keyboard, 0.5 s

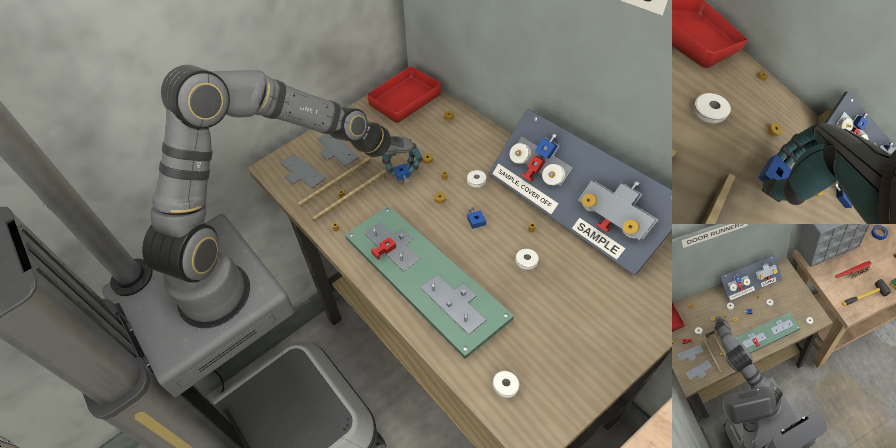R 3 855 832, 0 100 0, 95 0 30, 25, tips 13 19 104, 17 56 105, 3 56 105. Base. Camera 891, -13 77 62, 99 17 0

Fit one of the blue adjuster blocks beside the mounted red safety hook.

> a4 r32 s32 q19 j2 x15
